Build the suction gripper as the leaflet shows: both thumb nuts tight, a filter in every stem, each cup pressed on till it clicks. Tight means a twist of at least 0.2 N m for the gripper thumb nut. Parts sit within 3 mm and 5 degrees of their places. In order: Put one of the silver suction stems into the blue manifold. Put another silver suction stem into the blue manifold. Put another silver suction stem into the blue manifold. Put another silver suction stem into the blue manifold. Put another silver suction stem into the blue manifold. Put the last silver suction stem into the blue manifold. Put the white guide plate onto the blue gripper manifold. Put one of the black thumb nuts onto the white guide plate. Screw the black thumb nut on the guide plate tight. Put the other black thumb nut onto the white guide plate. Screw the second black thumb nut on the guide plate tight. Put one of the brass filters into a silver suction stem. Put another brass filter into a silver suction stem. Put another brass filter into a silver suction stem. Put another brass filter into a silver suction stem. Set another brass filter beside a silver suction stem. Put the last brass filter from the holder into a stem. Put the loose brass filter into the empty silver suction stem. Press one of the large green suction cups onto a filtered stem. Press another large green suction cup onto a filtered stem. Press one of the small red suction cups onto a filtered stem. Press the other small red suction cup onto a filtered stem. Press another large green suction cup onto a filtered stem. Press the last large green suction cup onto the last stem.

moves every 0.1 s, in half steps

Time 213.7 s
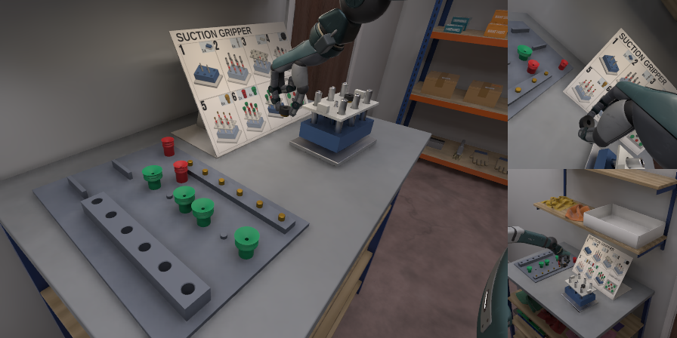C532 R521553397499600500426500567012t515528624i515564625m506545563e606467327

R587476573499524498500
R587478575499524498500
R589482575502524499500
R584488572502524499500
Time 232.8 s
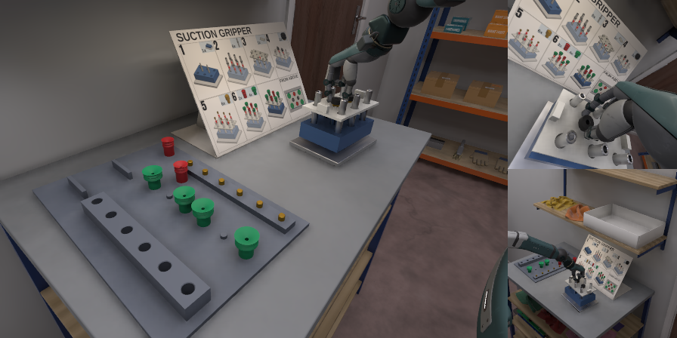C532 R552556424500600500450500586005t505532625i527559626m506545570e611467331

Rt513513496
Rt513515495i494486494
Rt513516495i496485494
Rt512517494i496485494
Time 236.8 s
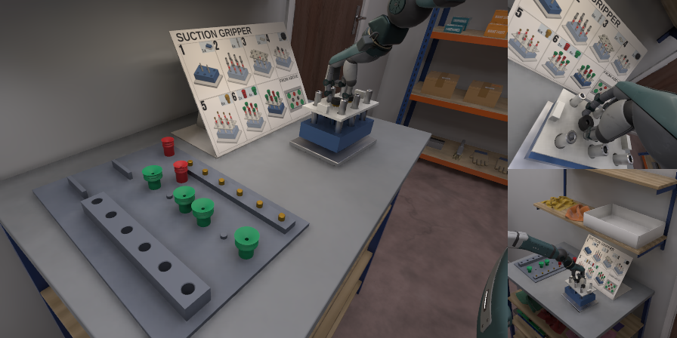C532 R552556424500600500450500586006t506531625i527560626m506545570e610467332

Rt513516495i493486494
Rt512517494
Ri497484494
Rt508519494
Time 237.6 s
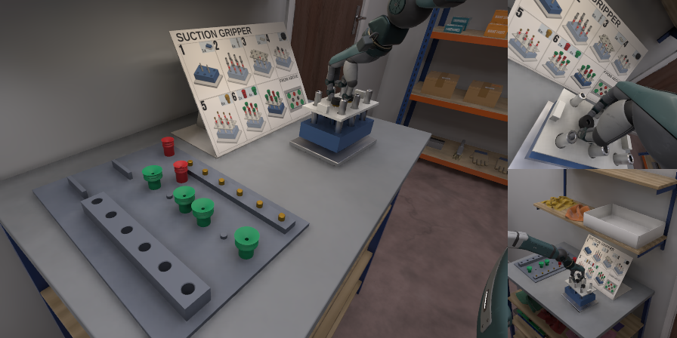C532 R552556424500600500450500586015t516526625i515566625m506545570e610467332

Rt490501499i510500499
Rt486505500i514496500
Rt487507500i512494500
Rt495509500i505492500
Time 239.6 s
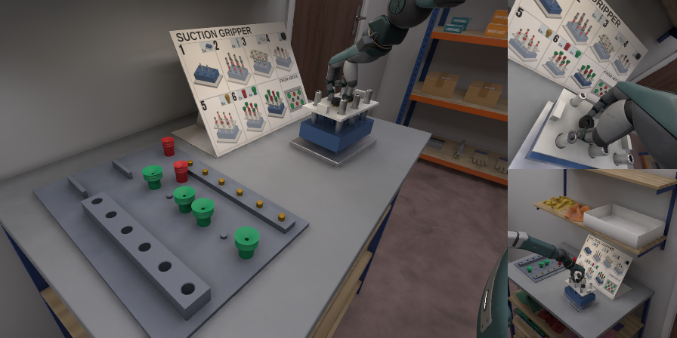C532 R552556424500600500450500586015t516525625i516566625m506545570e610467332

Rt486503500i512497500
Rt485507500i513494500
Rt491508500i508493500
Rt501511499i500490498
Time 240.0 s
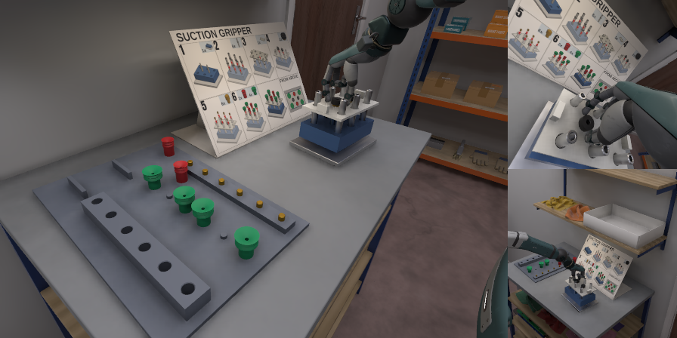C532 R552556424500600500450500586009t500530624i530562625m506545570e610467332

Rt510515498i494485496
Rt513516497i492484495
Rt514510499i494488496
Rt513510498i493488495
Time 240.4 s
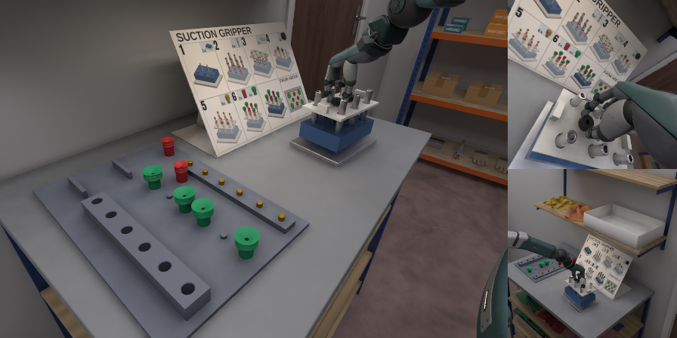C532 R552556424500600500450500586002t503535624i528558625m506545570e610467332

Rt514511498
Rt514512496i493487494
Rt514514495i494487494
Rt514515495i494486494
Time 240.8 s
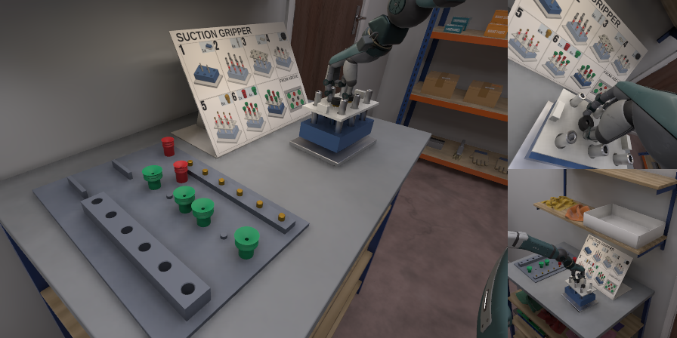C532 R552556424500600500450500586008t507530625i523561625m506545570e610467332

Rt513516494i495485494
Rt512518494
hold
Rt503499500i498502500
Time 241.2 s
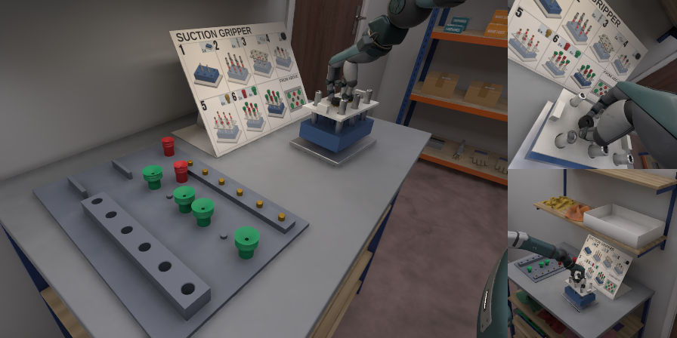C532 R552556424500600500450500586011t515528625i517562625m506545570e610467332

Rt502496500i499505500
Rt501496500i500505500
Rt496498500i505503500
Rt489502500i511499500
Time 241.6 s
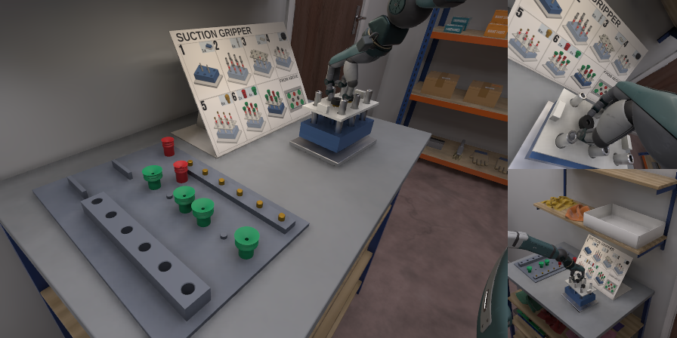C532 R552556424500600500450500586017t515524625i517567625m506545570e610467332

Rt485506500i513495500
Rt488508499i510493499
Rt497510499i503491499
Rt506513498i496487497
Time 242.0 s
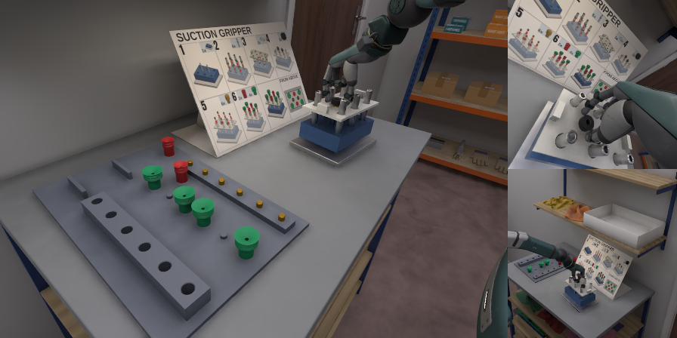C532 R552556424500600500450500586006t501532624i530561625m506545570e610467332

Rt511516497i492484495
Rt514511499i493487496
hold
Rt514511498i494488495
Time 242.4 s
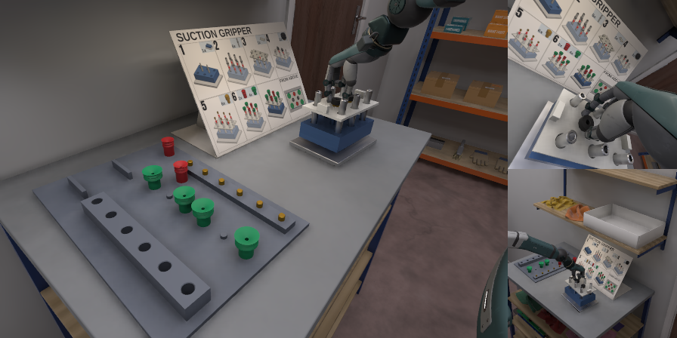C532 R552556424500600500450500586004t504533625i527559625m506545570e610467332

R500502500t513512496i493487494
Rt513513496
Rt514515495i494486494
hold
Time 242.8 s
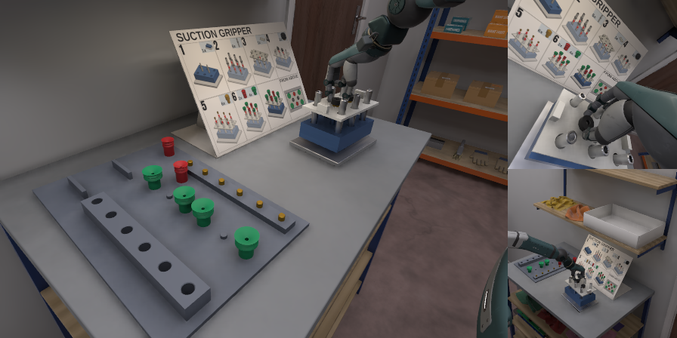C532 R552556424500600500450500586009t508529625i522561625m506545570e610467332

Rt512518494i496485494
Rt511519494
Rt505500499i497501499
Rt503497499i499504500
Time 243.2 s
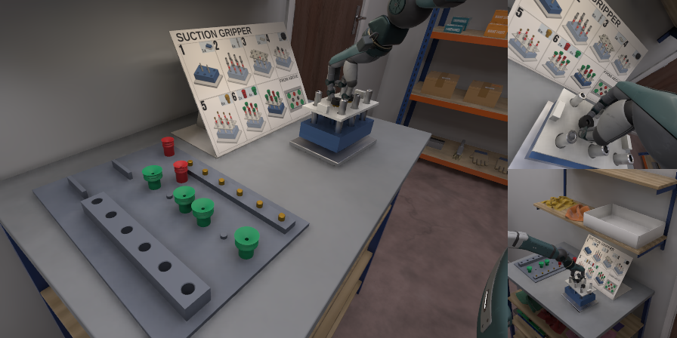C532 R552556424500600500450500586012t515527625i516563625m506545570e610467332

Rt501496499i499504500
Rt497498500i503503500
Rt491500500i509500500
Rt486504500i513496500
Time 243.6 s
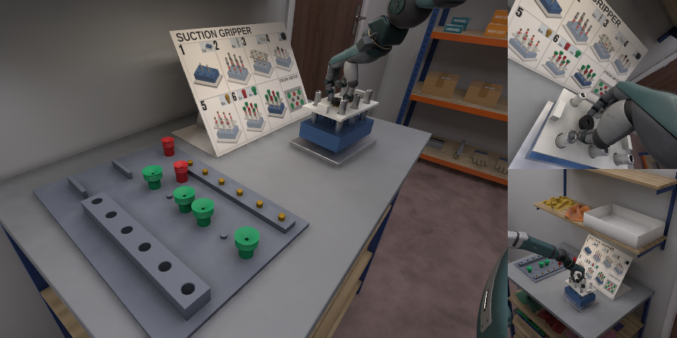C532 R552556424500600500450500586017t513524624i519567625m506545570e610467332

Rt486507500i513494500
Rt493509500i506492499
Rt503512499i499489498
Rt511516498i493485496
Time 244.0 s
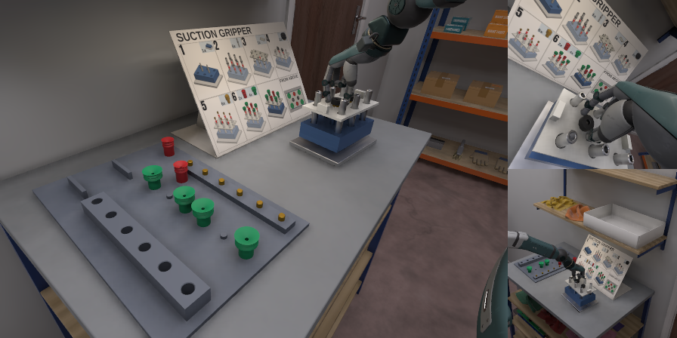C532 R552556424500600500450500586004t501533624i530559625m506545570e610467332

Rt512516497i492484495
Rt514511498i493488495
hold
Rt514512497i493488494
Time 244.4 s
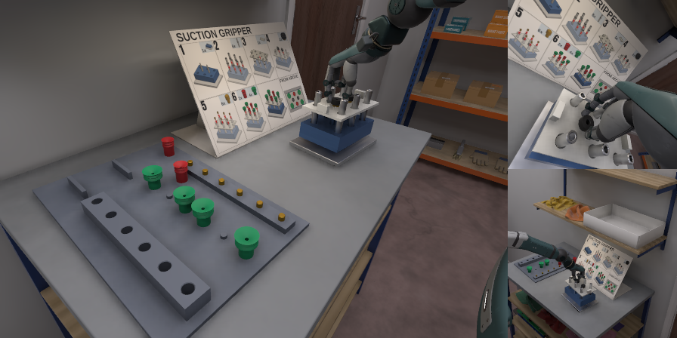C532 R552556424500600500450500586004t504533625i527559625m506545570e610467332

Rt514513496
Rt514514495i493486494
Rt514516495
Rt513517494i495485494
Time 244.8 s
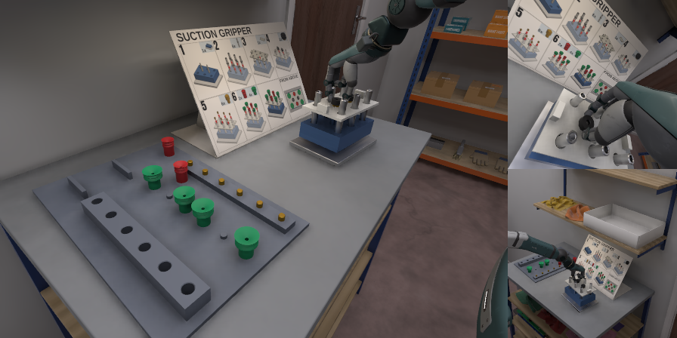C532 R552556424500600500450500586010t509529625i520562625m506545570e610467332

hold
Rt510519494
Rt503499500i499502500
Rt502496500i500505500
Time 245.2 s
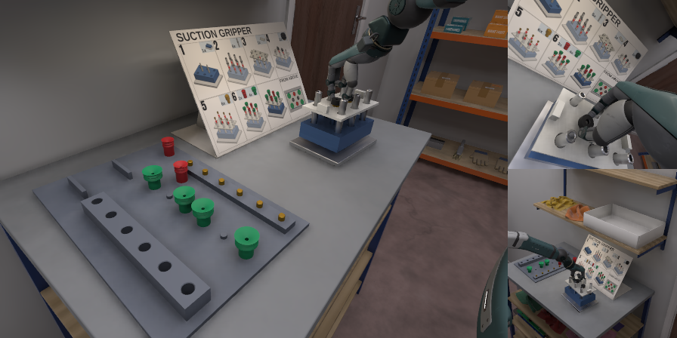C532 R553557424500600500450500586012t515528625i515564625m506545570e610467332

Rt499496500i501504500
Rt494499500i506502500
Rt488503500i512498500
Rt486506500i514494500
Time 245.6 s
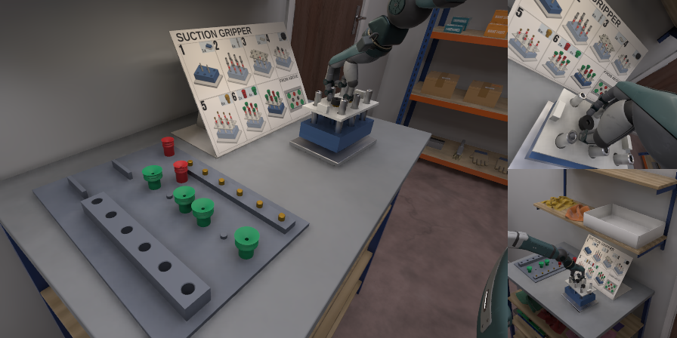C532 R552556424500600500450500586016t510525625i521567625m506545570e610467332

Rt490508499i510493499
Rt499510499i502490499
Rt508514498i494486496
Rt512516497i491484495
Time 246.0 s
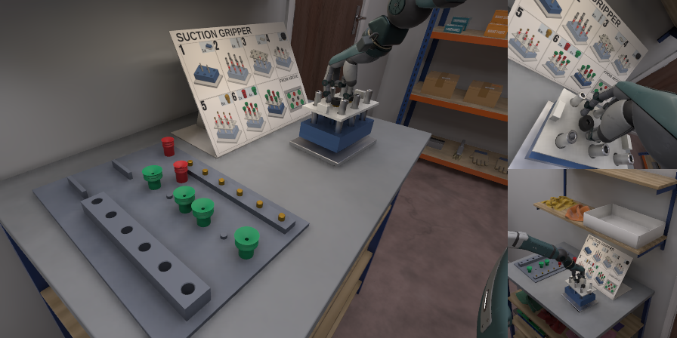C532 R552556424500600500450500586004t502533624i530558625m506545570e610467332

Rt514511499i493487496
Rt514511498i494487495
Rt514512497i494487494
Rt513513496
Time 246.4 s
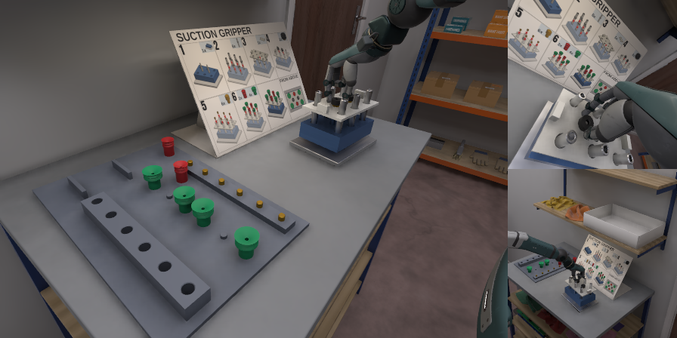C532 R552556424500600500450500586006t506531625i527559625m506545570e610467332

Rt513514496i493486494
Rt513516495
Rt512517494i495485494
Ri496484494
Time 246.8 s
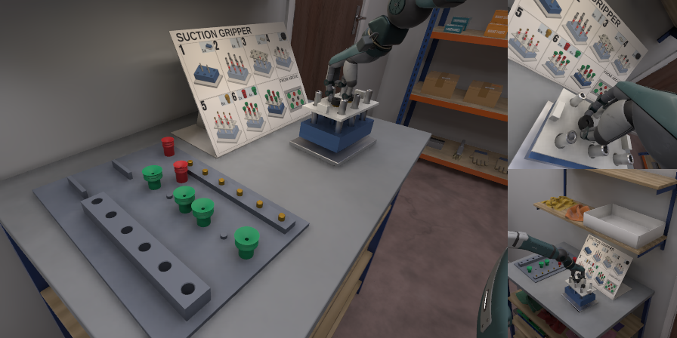C532 R552556424500600500450500586010t512529625i520562626m506545570e610467332

Rt509519494
Rt502500500i497501500
Rt501497499i500504500
Rt499496499i500505499
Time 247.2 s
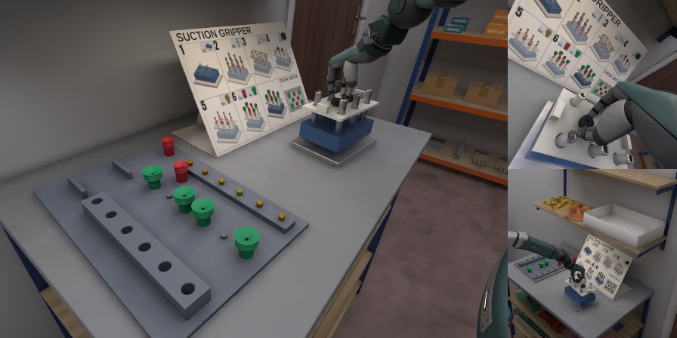C532 R552556424500600500450500586013t516527625i515565625m506545570e610467332

Rt496498499i505503499
Rt490500500i510500500
Rt486505500i514496500
Rt487507500i512494500
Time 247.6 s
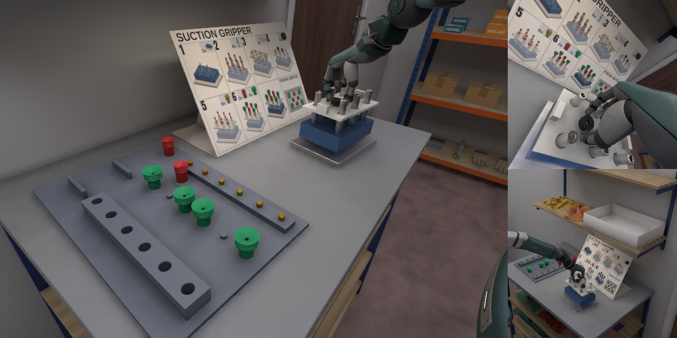C532 R552556424500600500450500586015t507526624i525566625m506545570e610467332

Rt495509500i505492500
Rt505513499i497488498
Rt511516498i492484495
Rt514511499
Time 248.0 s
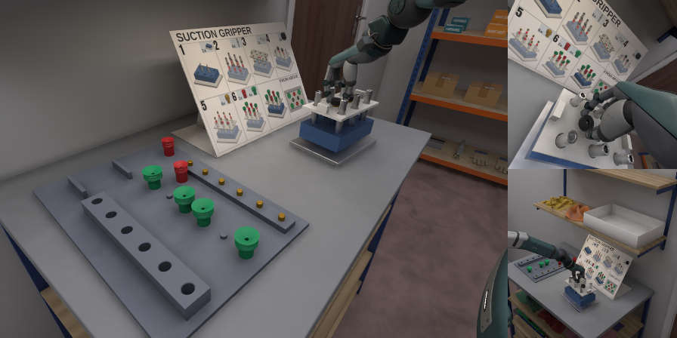C532 R552556424500600500450500586002t503534624i529558625m506545570e610467332

Ri493488496
Rt513511497i493488495
Rt513512497
R500502500t513513496i494487494
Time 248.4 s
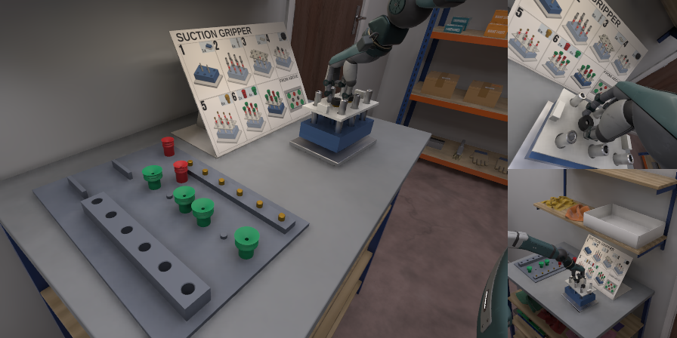C532 R552556424500600500450500586006t506531625i525560625m506545570e610467332

Rt513515495i494486494
Rt513516494
Ri496485494
Rt510518494
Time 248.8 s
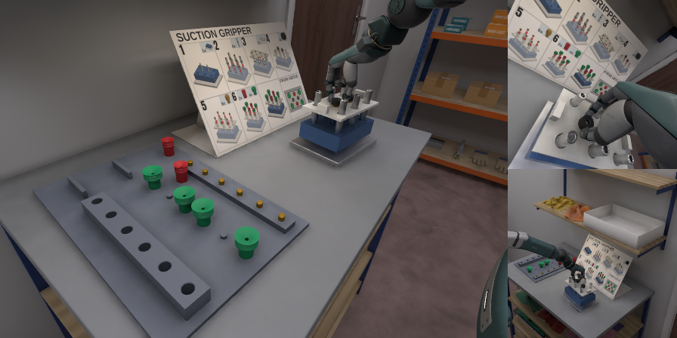C532 R552556424500600500450500586010t512529625i519562625m506545570e610467332

Rt504500500i496501500
Rt502498500i497503500
Rt502496500i498505500
Rt499497499i502504499
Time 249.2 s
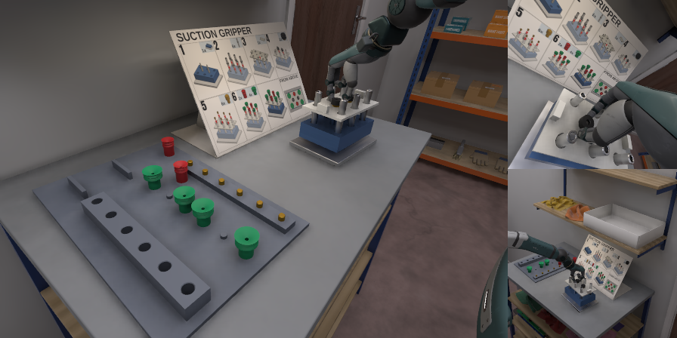C532 R552557424500600500450500586014t515526625i515565625m506545570e610467332

Rt493499499i508501499
Rt487503500i512497500
Rt486507500i513494500
Rt491508500i508493500
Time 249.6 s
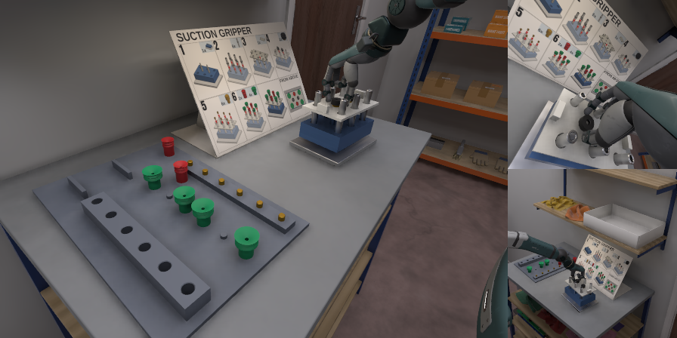C532 R552557424500600500450500586013t504527625i527565625m506545570e610467332

Rt501511499i500490498
Rt509515498i493485496
Rt512516497i492484495
Rt514510499i494488496
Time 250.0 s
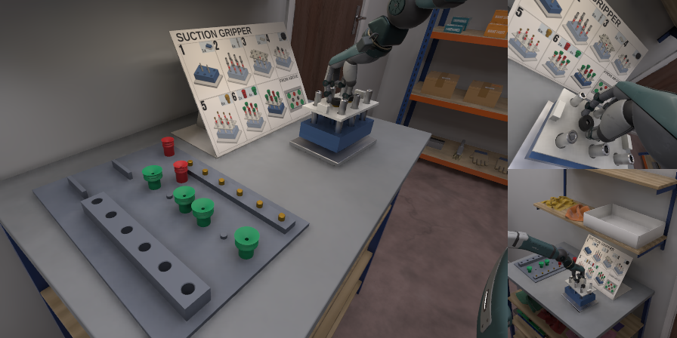C532 R552557424500600500450500586003t503534624i528558625m506545570e610467332

Rt513510498
Rt514511497i494488495
Rt514512496i493487494
Rt514514496i493487494
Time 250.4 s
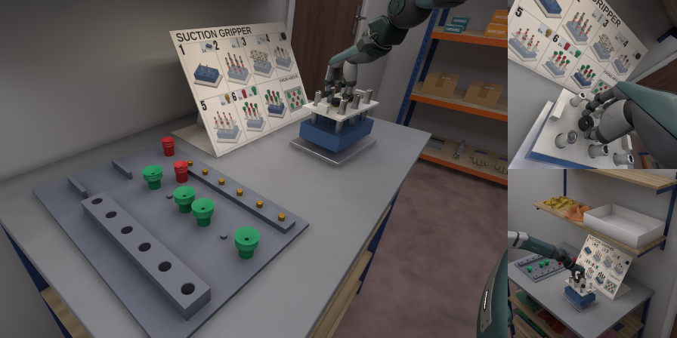C532 R552556424500600500450500586006t506531624i525560625m506545570e610467332

Rt514515495i494486494
Ri495485494
Rt512518494
hold
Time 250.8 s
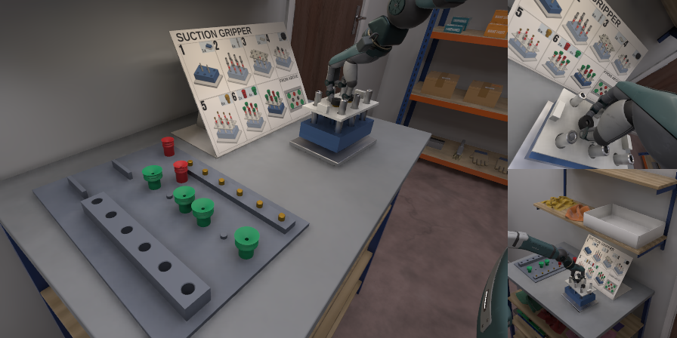C532 R552557424500600500450500586011t513528625i517562625m506545570e610467332

Rt503499499i498502500
Rt501496499i499505500
Ri500505500
Rt495498500i505503500
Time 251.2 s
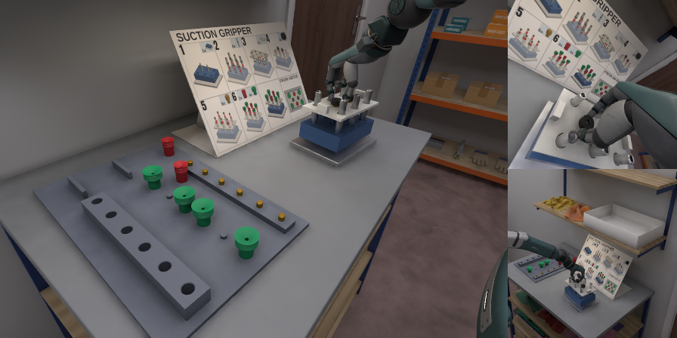C532 R552557424500600500450500586016t516525624i515566625m506545570e610467332

Rt489502500i511499500
Rt485506500i514495500
R500500500t489508500i511493500
Rt497510500i503491499
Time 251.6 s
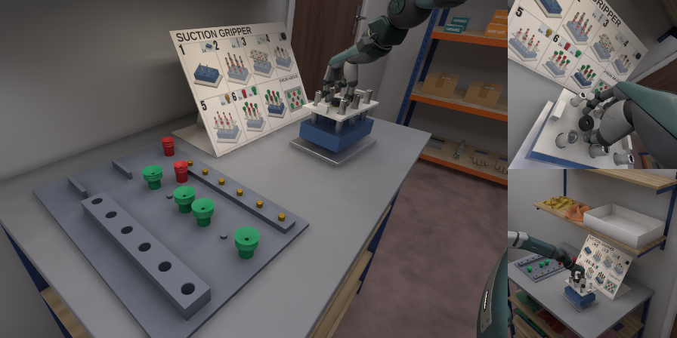C532 R552557424500600500450500586011t502529624i530563625m506545570e610467332

Rt506513499i495487497
Rt512516498i492484495
Rt514511499i493487496
Rt513511498
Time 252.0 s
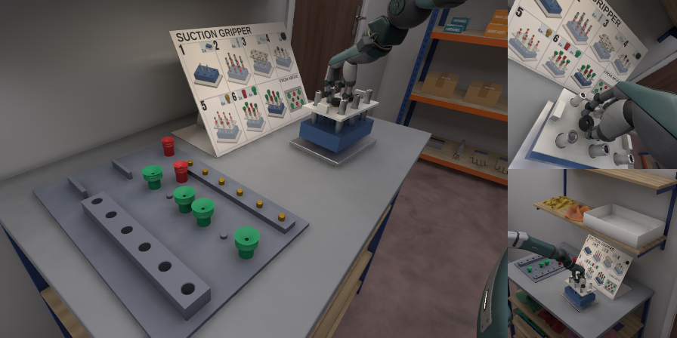C532 R552557424500600500450500586004t504533625i528558625m506545570e610467332

Rt513511497i494487494
Rt513513496i494487494
Rt513514495i493486493
Rt514515495
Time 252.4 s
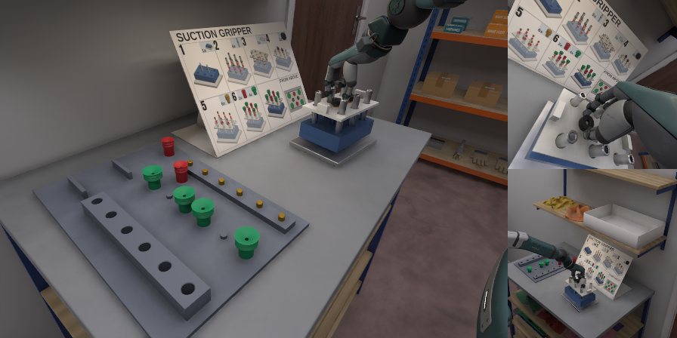C532 R552557424500600500450500586007t507531625i524561625m506545570e610467332

Ri495485494
Rt512518494i497484494
Ri498484494
Rt505500499i497501499
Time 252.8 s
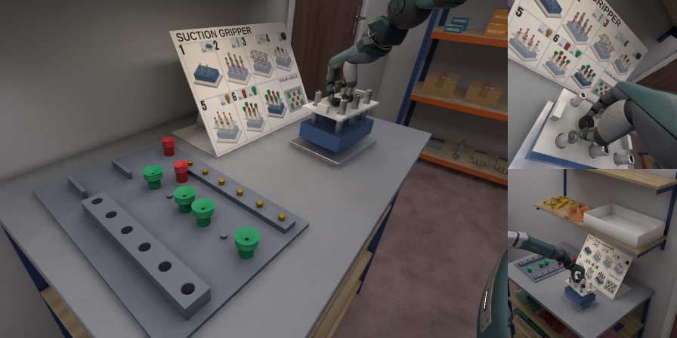C532 R552557424500600500450500586011t513528625i517563625m506545570e610467332

Rt503498500i498504500
Rt502497500i499504500
Rt498498500i503503500
Rt492500500i509500500
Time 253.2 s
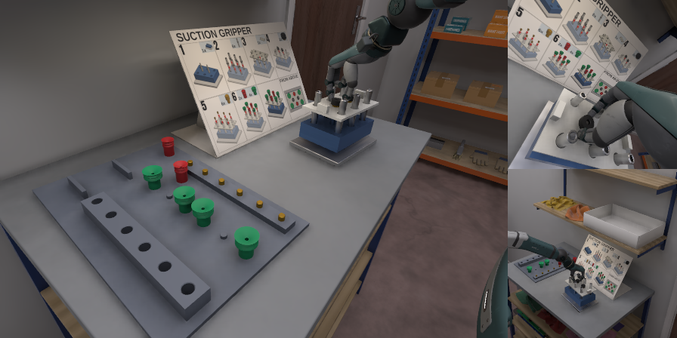C532 R552557424500600500450500586016t516525625i516567625m506545570e610467332

Rt486504500i513496500
Rt486507500i513494500
Rt493508499i507492499
Rt503512499i498489498
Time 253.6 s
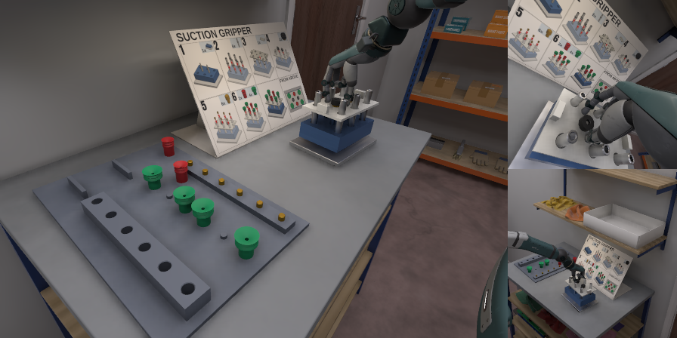C532 R552557424500600500450500586008t501530625i531562625m506545570e610467332

Rt511515498i493485496
Rt512516497i492484495
Rt514511498i493487495
hold
